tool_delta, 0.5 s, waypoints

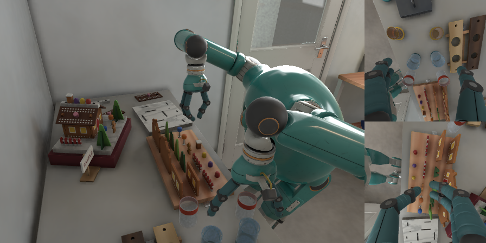R 59 451 812, 4 99 -17, -88 -5 -48, 16, tips 0 -17 145, 12 16 147, -12 16 147. L 152 459 404, -1 100 0, -100 -1 -10, 126, tips 0 75 145, 12 -74 147, -12 -74 147. Base. Camera 652, 1 51 86, 100 -3 0

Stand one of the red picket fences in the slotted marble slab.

R535506519485478517501t500500500i500500501m500500501 L500500500500500500500 B500500500
